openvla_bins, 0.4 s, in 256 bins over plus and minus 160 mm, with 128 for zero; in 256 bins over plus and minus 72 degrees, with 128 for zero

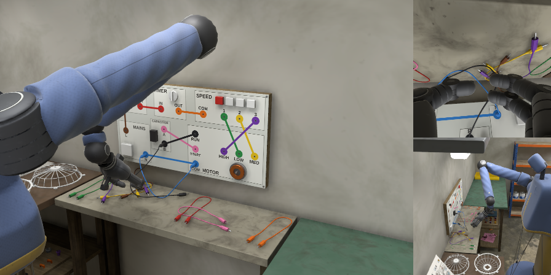R -281 170 1526, 24 48 84, -89 -24 39, 20, tips 0 -22 159, 15 21 160, -15 20 160. Base. Camera 1526, -1 -96 -29

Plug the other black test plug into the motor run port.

121 126 138 145 115 120 34 128 128 128 128 128 128 128 128 128 128 128 128
